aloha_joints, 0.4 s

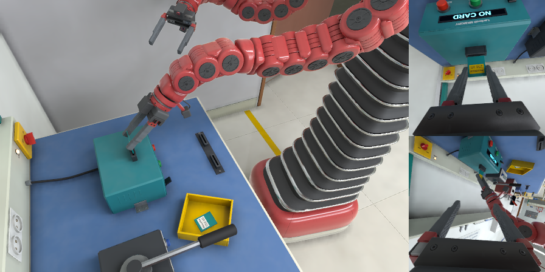R joints 15 8 1 24 68 -28 -65, 673 -36 302, 52 80 -29, -86 50 -14, 80. L joints 23 14 -18 13 -34 -18 11, 812 197 166, 70 13 -70, -18 98 0, 41. Torso joints 844. Camera 713 752 758, -13 -66 -74, -98 19 0
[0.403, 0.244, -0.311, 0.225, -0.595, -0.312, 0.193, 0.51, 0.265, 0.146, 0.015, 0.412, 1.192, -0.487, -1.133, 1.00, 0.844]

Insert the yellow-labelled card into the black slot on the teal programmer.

[0.403, 0.249, -0.303, 0.212, -0.590, -0.302, 0.214, 0.39, 0.265, 0.146, 0.015, 0.412, 1.192, -0.487, -1.134, 1.00, 0.844]
